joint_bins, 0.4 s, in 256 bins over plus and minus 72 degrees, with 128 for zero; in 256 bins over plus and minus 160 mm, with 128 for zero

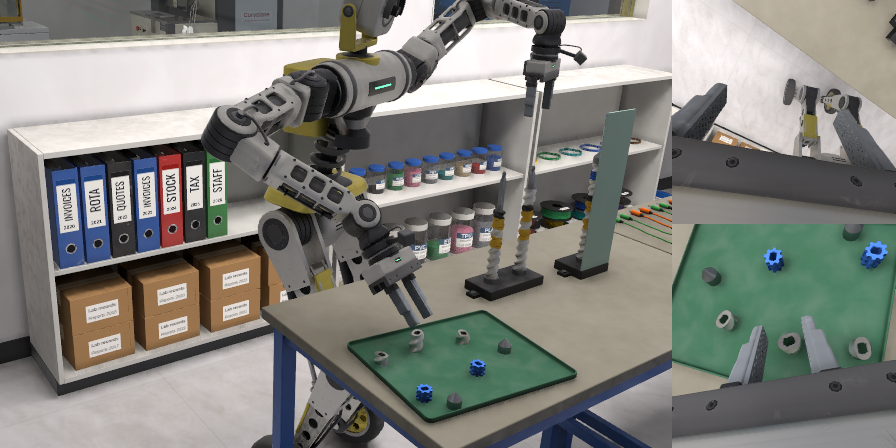R joints 74 84 -106 112 -149 33 66, 459 -410 76, 67 -3 -74, -5 -100 0, 36. L joints -19 126 29 109 124 -84 32, 378 317 333, 0 0 -100, 0 -100 0, 110. Torso joints 399. Base. Camera 1030 -1572 741, -51 78 -36, 83 56 4

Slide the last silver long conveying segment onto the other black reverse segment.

120 123 127 123 115 124 141 84 128 128 128 128 128 128 128 255 128 128 128 128
